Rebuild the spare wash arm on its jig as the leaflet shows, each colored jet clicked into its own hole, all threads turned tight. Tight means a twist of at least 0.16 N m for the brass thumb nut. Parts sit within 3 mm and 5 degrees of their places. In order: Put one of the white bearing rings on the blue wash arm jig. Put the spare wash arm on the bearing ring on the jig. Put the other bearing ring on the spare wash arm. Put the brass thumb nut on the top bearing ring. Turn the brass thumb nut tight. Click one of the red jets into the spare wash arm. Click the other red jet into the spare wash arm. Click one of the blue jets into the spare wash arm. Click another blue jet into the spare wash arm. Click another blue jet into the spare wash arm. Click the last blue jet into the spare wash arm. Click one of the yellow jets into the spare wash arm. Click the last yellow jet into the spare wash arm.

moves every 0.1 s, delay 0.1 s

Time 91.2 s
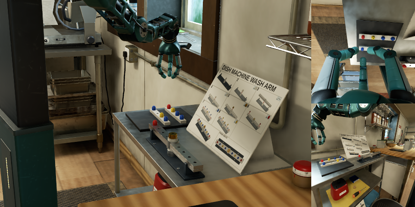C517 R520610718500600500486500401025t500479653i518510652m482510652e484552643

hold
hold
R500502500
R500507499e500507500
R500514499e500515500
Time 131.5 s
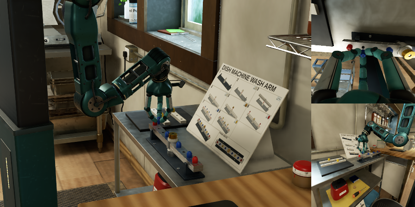C517 R508631633500600501490501401011t500486651i512507652m488507652e453600587

R501515500
R500516500
R500515500
R500513500500500499500
R500512500t500515492i480489487m521488486
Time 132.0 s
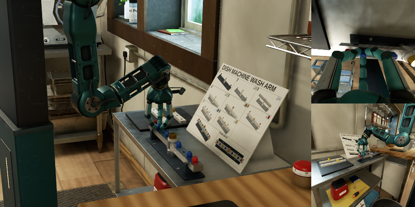C517 R509637633501600501490501401011t500486651i512507651m488507651e451600586

R500510500t500517491i478487485m523487485
R501504500t500519490i476486483m525486483
R501498500
R501496500
R500495500t500519489m525485482
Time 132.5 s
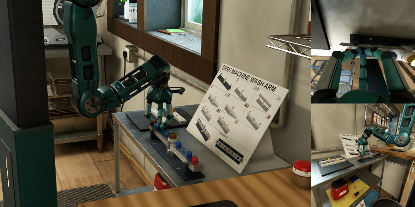C517 R509636633500600500490500401011t500486651i512507651m488507652e452600586

hold
R500498500t500516491i478488486m523487485
Rt500513494i483490490m518489489
Rt500513493
R500499500i482490489
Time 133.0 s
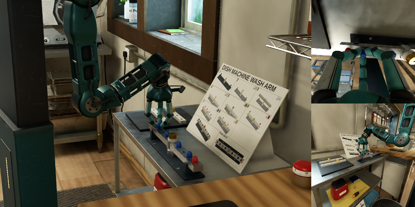C517 R509635633500600500490500401011t500486652i512507652m488507652e452600586

R500495500
R500491500
R500489500
R500489500
hold
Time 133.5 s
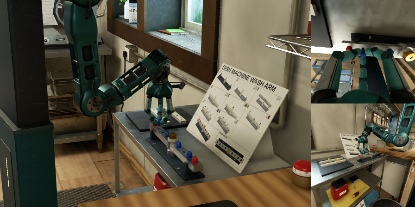C517 R509631633500600500490501401011t500486652i512507652m488507652e453600587

R500498500
hold
hold
R500505501
R500509501
R500512500
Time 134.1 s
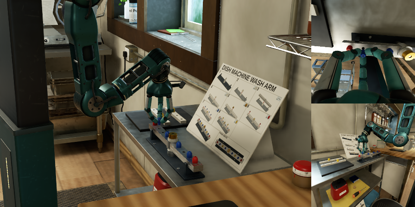C517 R509632633500600500490500401011t500486652i512507652m488507652e453600586

R500513500
R500513500
R500512500
R500511500
R500513500t500514492i480489487m521488486
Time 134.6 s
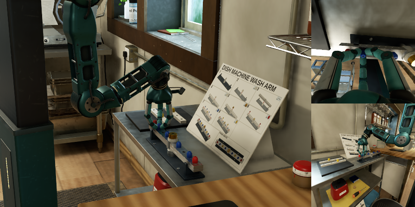C517 R508637633501600501490501401011t500486651i512507651m488507651e451600586

R501514501t500517491i478487485m523487485
R501512501t500519490i476486483m525486483
R501506501
R501499501t500518490
R501496500
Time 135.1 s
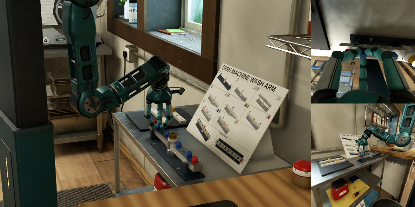C517 R508637633500600500490500401010t500486651i512507651m488507651e452600586

R501495500
hold
Rt500516491i479488486m522487485
Rt500513494i483490490m518490489
R500500501
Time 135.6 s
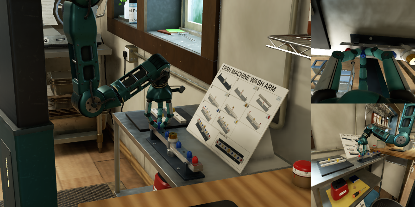C517 R509636633500600500490500401011t500486651i512507651m488507651e452600586

R500499501
R500495500t500513493
R500490500
R500489500
R500489500
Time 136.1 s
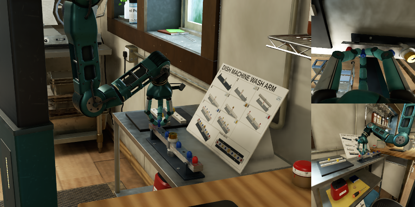C517 R509632633500600500490501401011t500486651i512507651m488507651e453600586

R500493500
hold
hold
R500505500
R500510500
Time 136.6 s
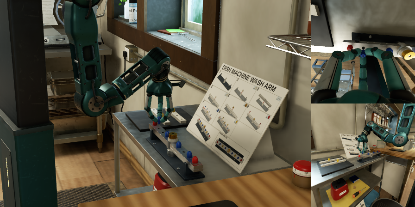C517 R509631633500600500490500401011t500486651i512507651m488507651e454600587

R500512500
R500513500
R500514500
R500513500
R501512500
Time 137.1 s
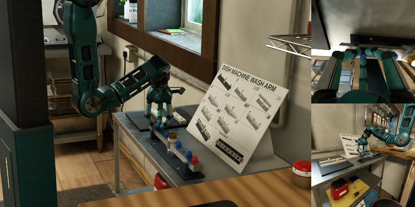C517 R508637633500600501490501401011t500486651i512507651m488507651e452600586

R501515500t500514492i480488487m521488487
Rt500516491i478487485m523487485
Rt500518490i476486483m525486483
R501507501i476486484
R501499500
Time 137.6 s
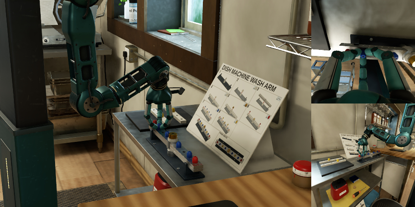C517 R508637633501600501490501401010t500487651i512507651m489507651e451600586

R501496500
R501496501
R500496501
hold
Rt500513494i482489489m519489489
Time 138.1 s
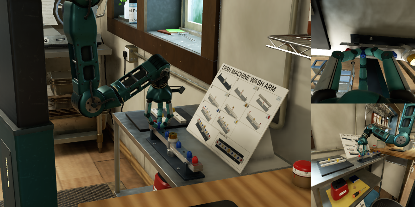C517 R508636633500600500490500401011t500486651i512507651m489507651e452600586

Ri482490490m518490490
hold
R501502500t500514493i481489488m520489488
R501504500t500516491i478488485m522487485
Rt500513493i482490488m518489488
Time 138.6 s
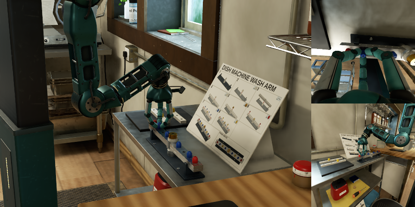C517 R508636633500600500490500401011t500486651i512507652m488507652e452600586

Rt500515492i480488487m521488486
Rt500514493i481489488m520489487
Rt500516491i479488486m522487485
Rt500513493i483490489m518490489
Rt500504498i494496497m506496497
Rt500499500i501500500m499500500
Rt500499500
Rt500498500i501501500m499501500
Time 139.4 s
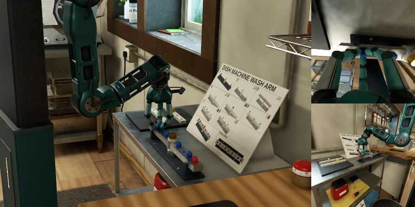C517 R509637633500600500490500401014t500485652i513508652m487508652e452600586

R500501500t500498500i502501500m499501500
Rt500496500i503502500m498501500
Rt500498500m498501499
Rm497502499
Rm498501500
